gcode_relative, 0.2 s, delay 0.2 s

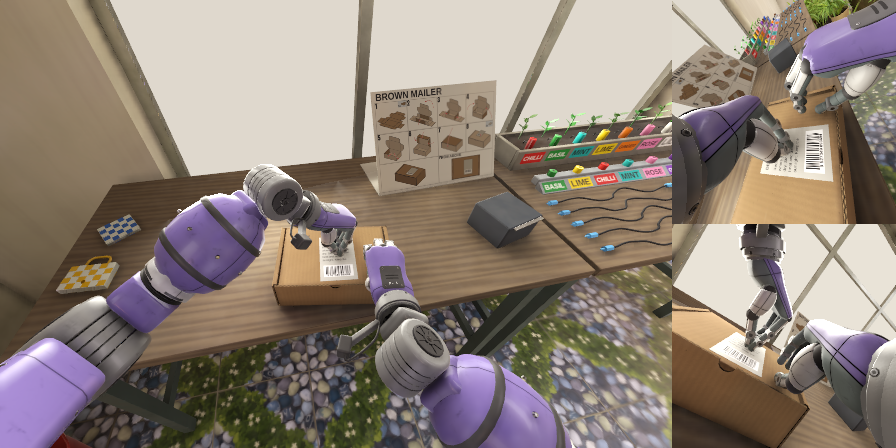R 479 -74 96, 62 2 -78, 78 1 62, 13, tips 16 35 123, 21 64 125, 4 64 125, -13 65 121. L 523 -9 93, 2 -1 -100, -52 85 -2, 0, tips 13 -45 122, 21 -49 125, 3 -48 124, -12 -51 122. Base. Head -1 45. Camera 160 -1 532, 71 -1 -70, -1 -100 0

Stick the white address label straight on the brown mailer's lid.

T1 G91 G1 X0.0 Y0.0 Z0.0 A0.0 B0.0 C0.0 S28.5
T1 M100 (thumb) 0.0 -2.5 0.2
T2 G91 G1 X-8.9 Y-0.2 Z-0.3
T2 M100 (thumb) -3.0 16.2 7.5
T2 M100 (index) 0.8 -9.5 4.8
T2 M100 (middle) -0.3 -5.0 2.1
